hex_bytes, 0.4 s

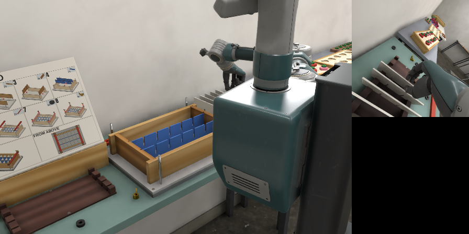R 222 572 1447, -1 100 -1, 72 1 69, 13, tips 15 33 125, 23 60 125, 6 61 125, -10 40 66, -21 39 59. Base. Camera 660, -1 43 90, 100 3 0

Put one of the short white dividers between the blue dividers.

8378CA85C8018038D3DC4800800800800800800800800800800800800800800800800800800
